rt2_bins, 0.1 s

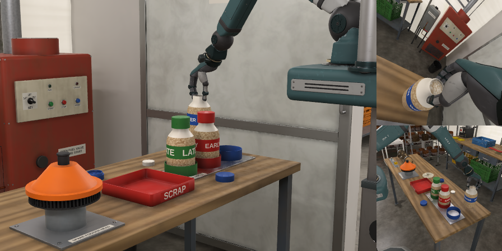R 688 -138 215, 1 0 -100, 97 -24 1, 43, tips 15 14 125, 21 72 125, 4 72 126. Camera -489 1267 430, 65 -74 -17, -75 -66 0

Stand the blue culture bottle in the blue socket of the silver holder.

0 111 129 133 128 128 127 180 128 128 128 128 128 128 128 128 128
